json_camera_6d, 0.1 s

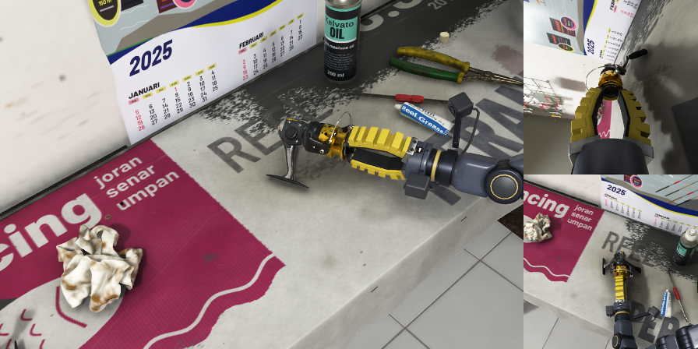R 127 -33 738, -90 -23 38, 19 57 80, 22. Camera 564, -6 -69 -72
{"arm": {"position": [0.127, -0.033, 0.738], "rotation": [0.402, -0.787, 0.467, 0.190, 0.571, 0.799], "gripper": 0.022}}

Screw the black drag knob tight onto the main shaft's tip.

{"arm": {"position": [0.128, -0.031, 0.739], "rotation": [0.436, -0.586, 0.683, 0.061, 0.776, 0.627], "gripper": 0.020}}
